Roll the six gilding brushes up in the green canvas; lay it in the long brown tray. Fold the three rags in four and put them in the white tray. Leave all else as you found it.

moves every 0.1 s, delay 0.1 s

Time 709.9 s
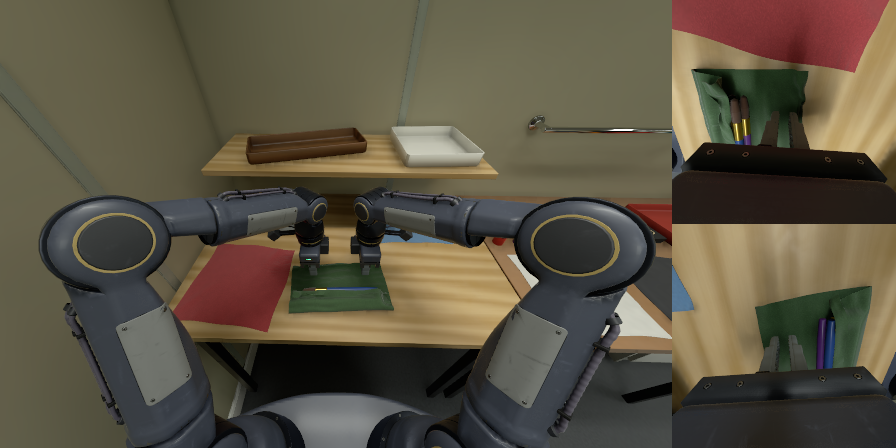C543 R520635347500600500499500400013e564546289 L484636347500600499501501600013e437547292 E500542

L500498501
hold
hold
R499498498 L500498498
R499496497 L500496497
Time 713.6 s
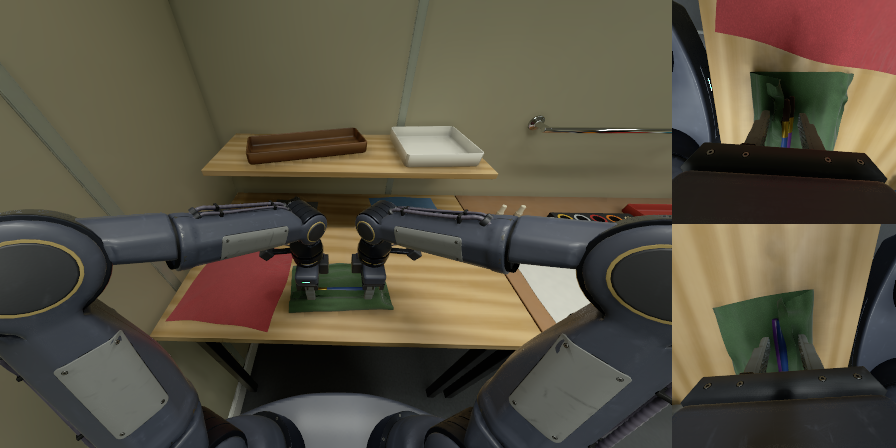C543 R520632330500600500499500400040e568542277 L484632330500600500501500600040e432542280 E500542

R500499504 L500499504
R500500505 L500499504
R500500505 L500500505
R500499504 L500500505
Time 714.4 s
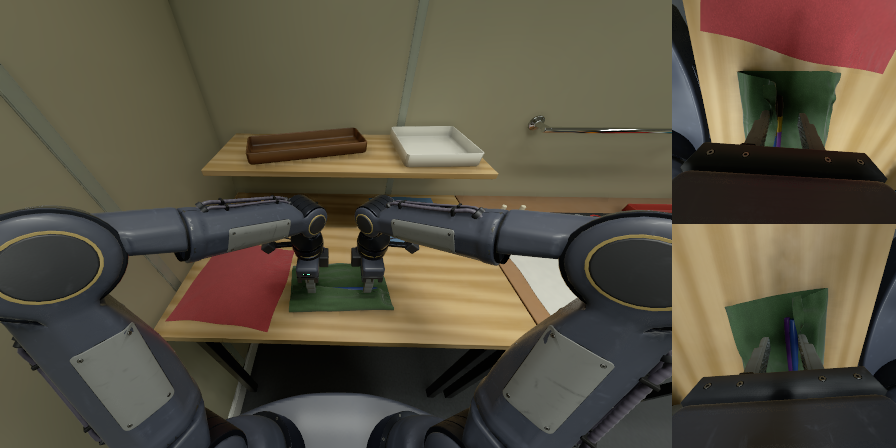C543 R520632335500600500499500400040e567543280 L484632335500600500501500600040e434543283 E500542

R500500505 L500499505
R500500505 L500500504
R500499504 L500500504
R500499503 L500500504
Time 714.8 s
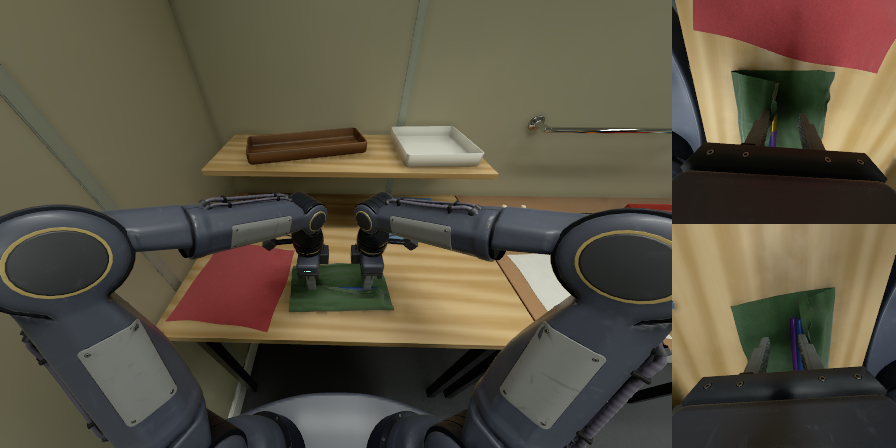C543 R520632337500600500499500400040e567543282 L484632337500600500501500600040e434543285 E500542

R500500504 L500500504
R500501504 L500500504
R500501503 L500500503
R500501502 L500501502
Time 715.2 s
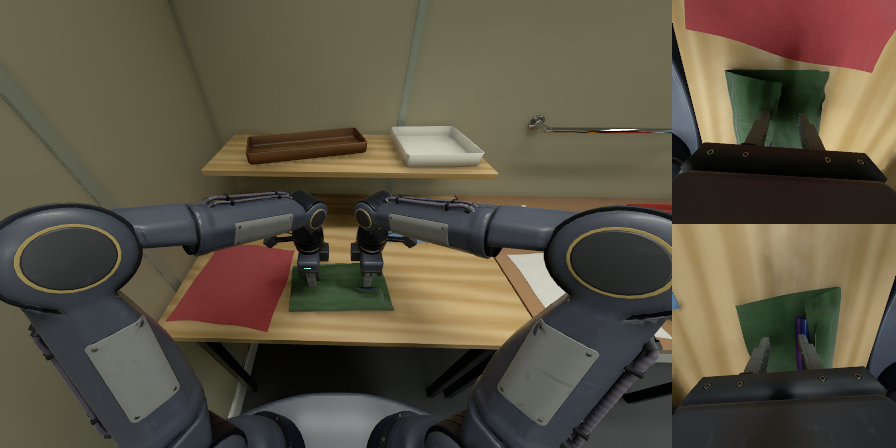C543 R520633339500600500499500400040e566544283 L484633339500600500501500600040e435544286 E500542

R500502502 L500502502
R500503502 L500503501
R500503501 L500503501
R500503501 L500503501
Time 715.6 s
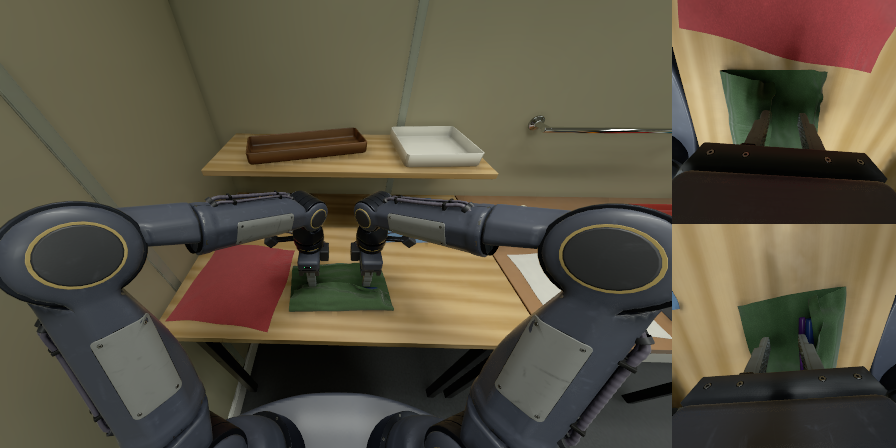C543 R520634340500600500499500400040e566544284 L484634340500600500501500600040e435544287 E500542

R500503501 L500503502
R500503502 L500503502
R500503502 L500503501
R500503501 L500503501
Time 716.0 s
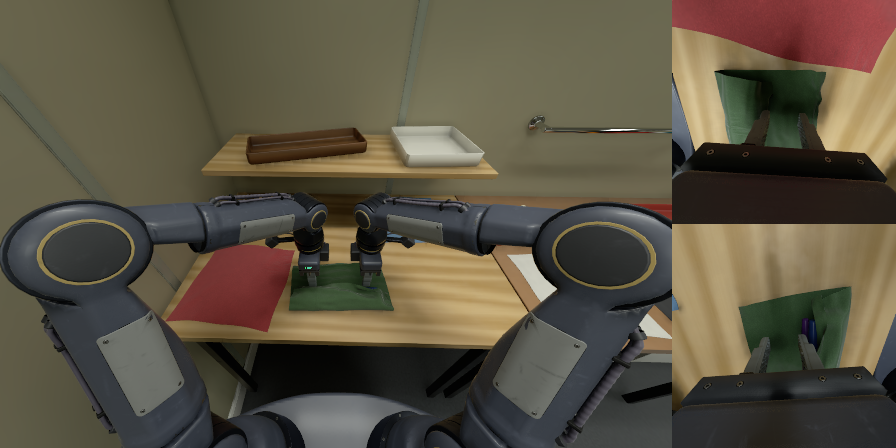C543 R520636341500600500499500400040e566545286 L484635341500600500501500600040e435545288 E500542

R500503501 L500503501
R500503501 L500503501
R500503501 L500504501
R500503500 L500504501
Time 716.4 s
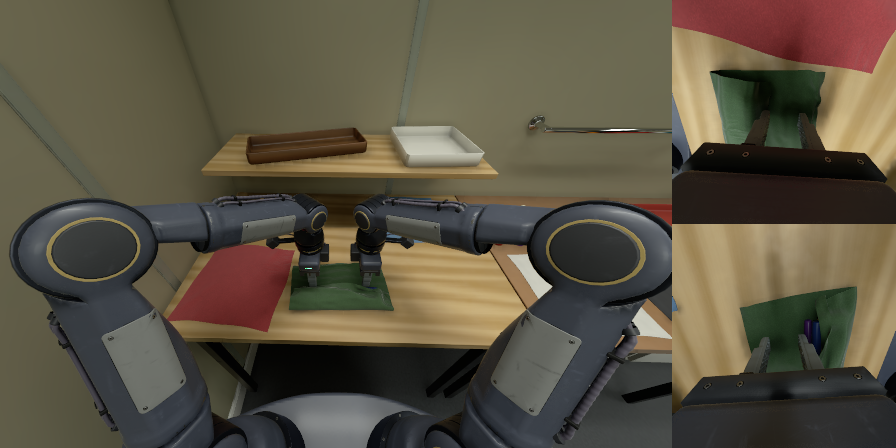C543 R520637342500600500499500400040e565545287 L484637342500600500501500600040e436545289 E500542

R500502501 L500502501
R500501502 L500500502
R500500502 L500499502
R499499502 L499500502
